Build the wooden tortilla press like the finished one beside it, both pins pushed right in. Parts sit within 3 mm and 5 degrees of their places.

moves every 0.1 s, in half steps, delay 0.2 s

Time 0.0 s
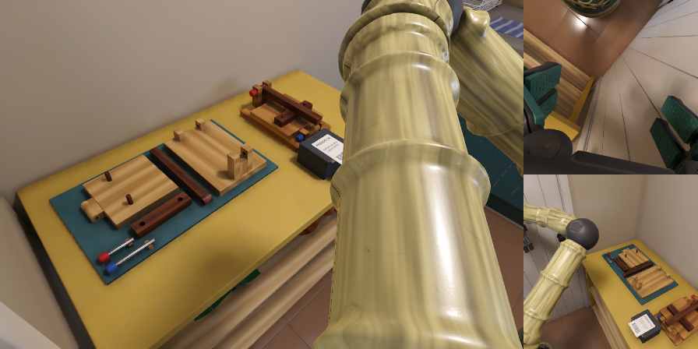C545 R512595241500600500457500410112e547533355

hold
B505500497
B516500488
B530499477
B543499467
B553498462
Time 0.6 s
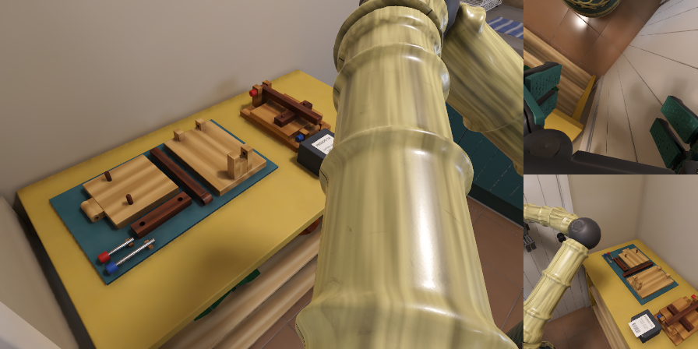C545 R508594245500600501455500411112e546533358

B557498459
R500500503 B556498460
B549498464
B539499471
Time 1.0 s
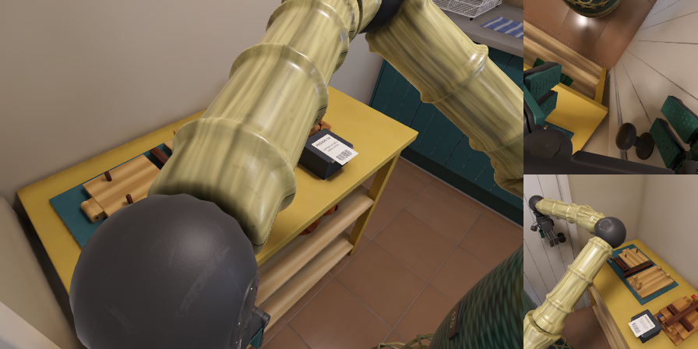C545 R487595273500600500445500417112e539533378

B526499482
R502498491
R502498494
hold
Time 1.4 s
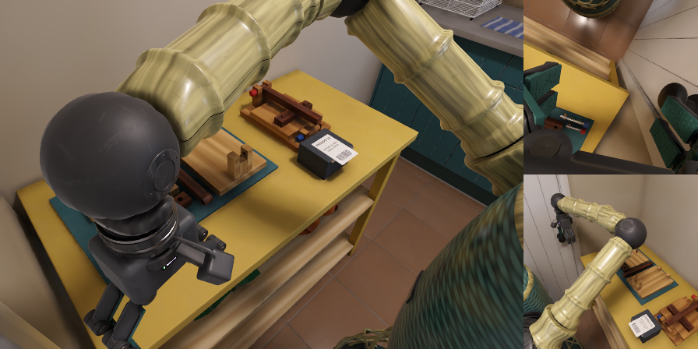C545 R475595293500600500438500421112e535533396

hold
hold
hold
hold
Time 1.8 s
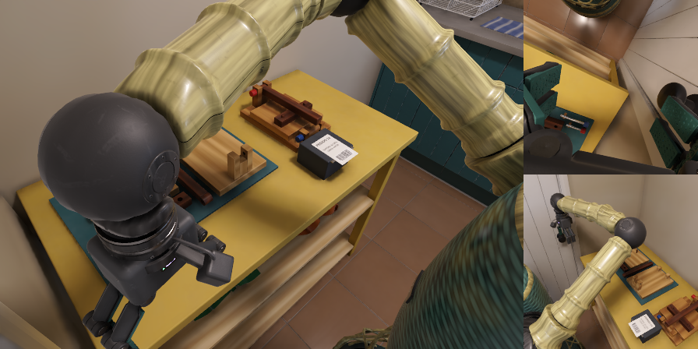C545 R475595292500600500438500421112e535533396

hold
hold
hold
R494504510500500500460
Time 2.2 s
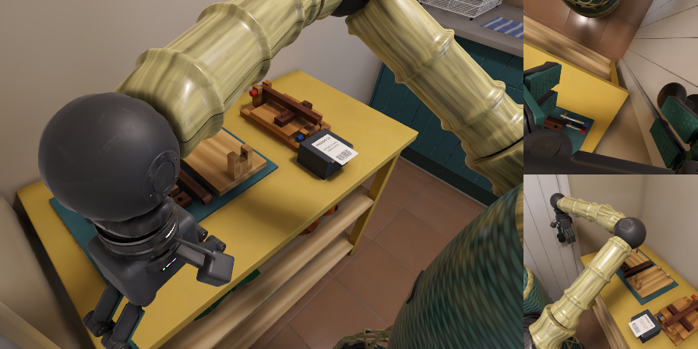C545 R475595292500600500438500421112e535533396

R483510525500500500460
R469522548500502500460
R458530564500502500460
R448536579500504500462
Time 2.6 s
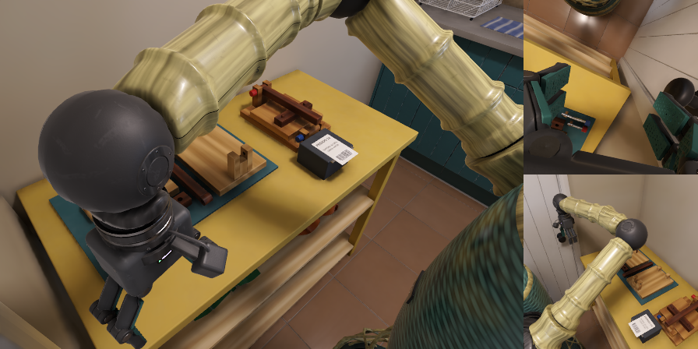C545 R473596295500600500438500421088e535534397

R444538586
R443540591500502500500
R443538591502502501500
R441540589502504501500
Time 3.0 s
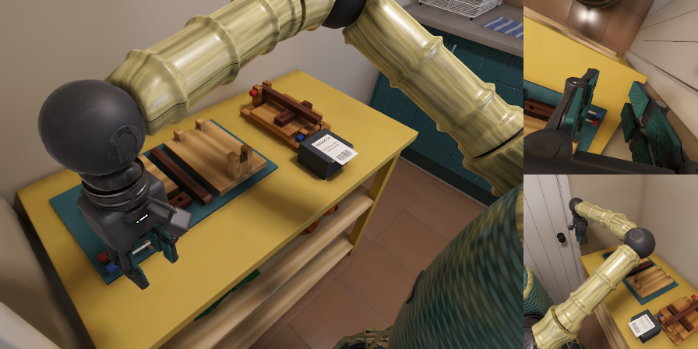C545 R462604313501600500437500423040e536541405

R441540589
R441542589502502501500
R441540589502504501500
R441538589
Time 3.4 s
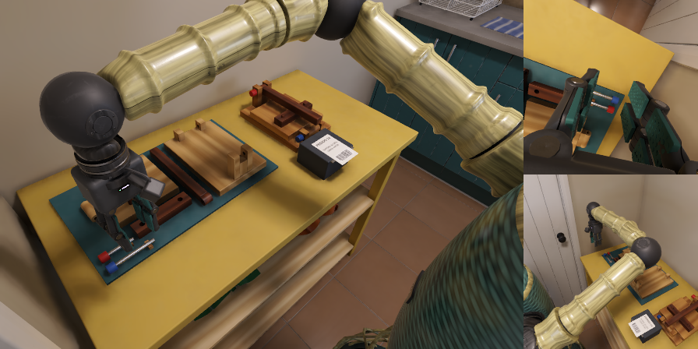C545 R449613333501600500435500424040e537550412

R440538591500504503500
R441540589
R441540589502502501500
R441540589502504501500
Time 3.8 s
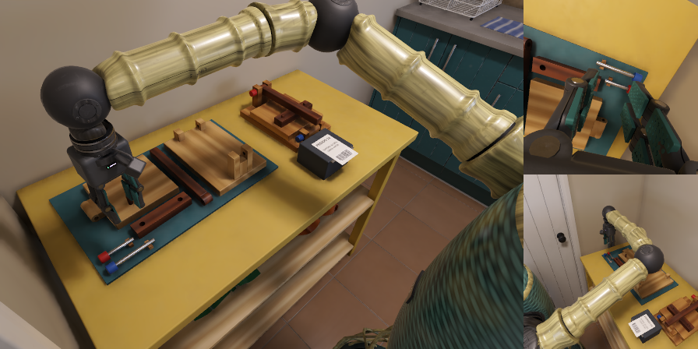C545 R436622353500600499433500426040e537557417

R440540588
R440538591502502501500
R440538588502502501500
R440540588502504501500
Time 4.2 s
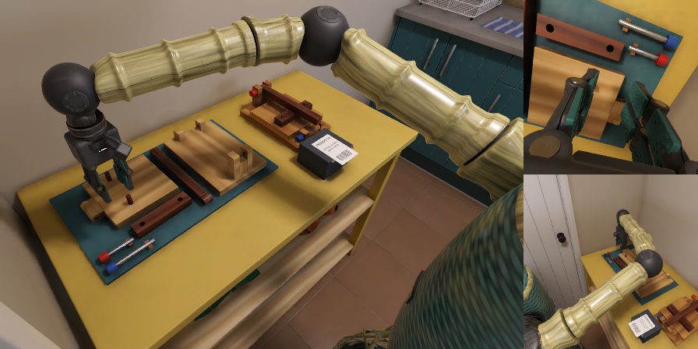C545 R424631372501600499431500427040e535566418

R441538587
R446536581
R453532570503502503500
R466528545
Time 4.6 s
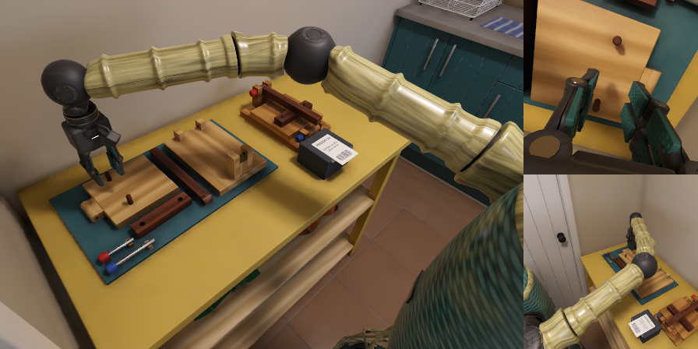C545 R413639390501600499430500429040e529575414

R483522523500502503500
R492512506
R497502500502500501500
hold
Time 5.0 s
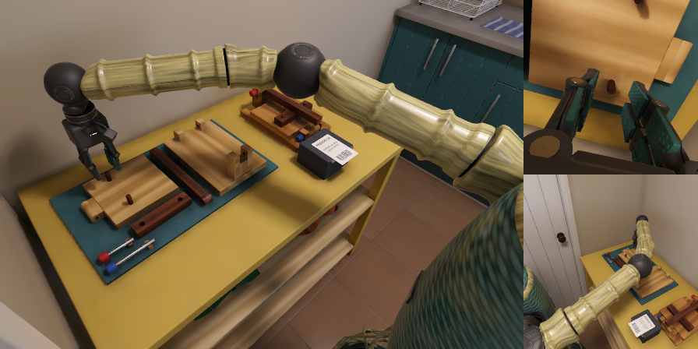C545 R405646401500600499429500430040e525581409

hold
hold
hold
R501506498
R504516498500502500500
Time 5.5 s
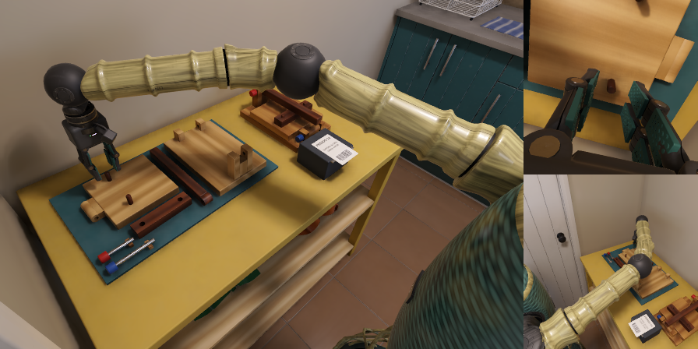C545 R405646401500600500429500429040e525581409

R504528498
R503534497
R503530497
R501520498
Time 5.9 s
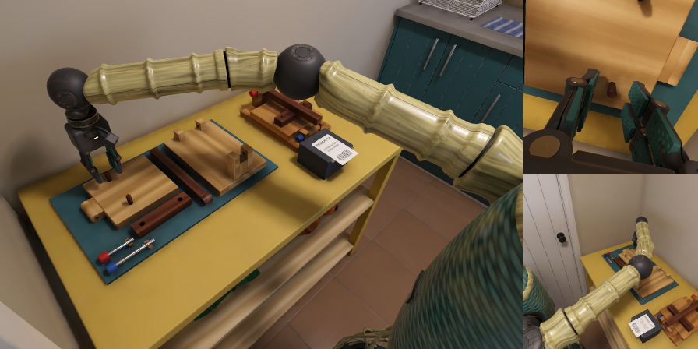C545 R406649401500600500428500430040e525583410

R500508500
hold
R498500499500500500460
hold
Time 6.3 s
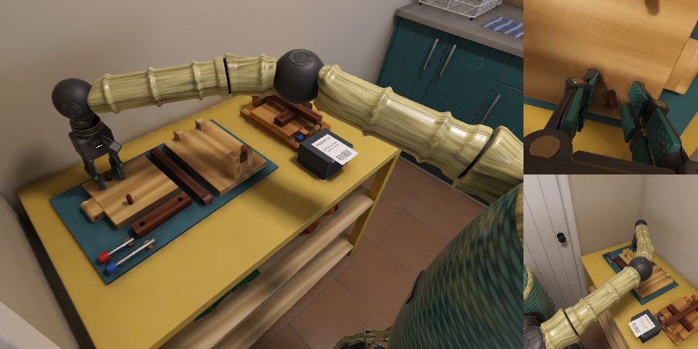C545 R406654400500600500429500430040e525585410

R500498500
hold
hold
hold
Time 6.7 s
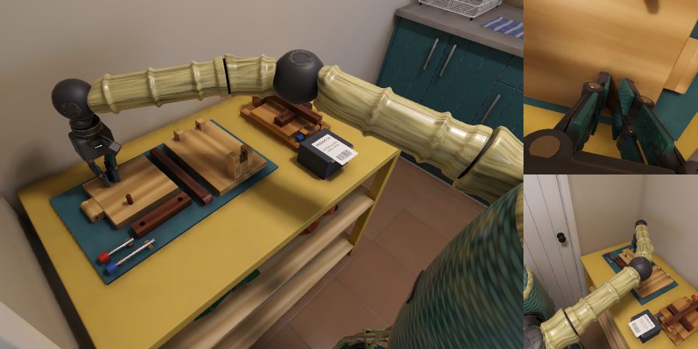C545 R406654400500600500428500430006e525585410

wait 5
R500496500
hold
hold
hold
R501484498
R503470500
R512446510500508500500
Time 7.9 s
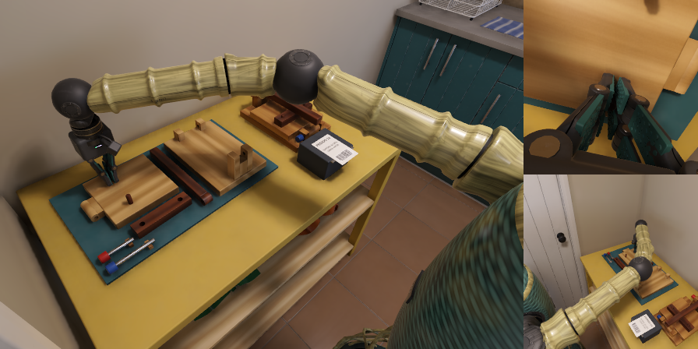C545 R406654400500600500428500430006e525585410

R526432522500518497500
R552438547501534496500
R574458564501550496500
R588474576501558496500
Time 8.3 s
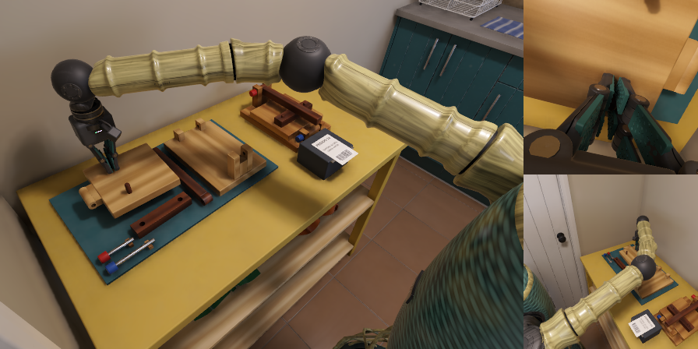C545 R410643404500600501422500437005e528579413

R592480574501560496500
R593484570504560495500
R594482568504560495500
R597482565503560497500
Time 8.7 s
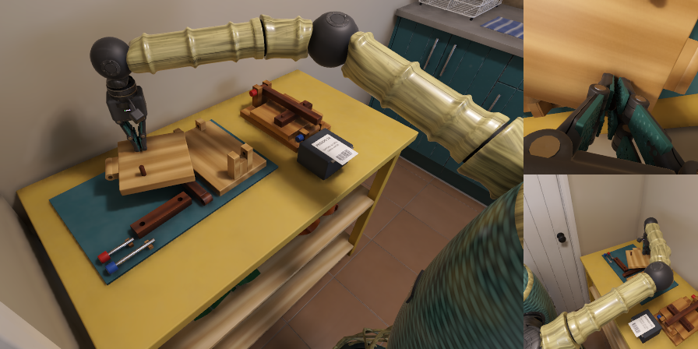C545 R428638419502600503403502476005e544572429

R597482562503560497500
R598482558505560497500
R599480554505560497500
R597480550504558498500
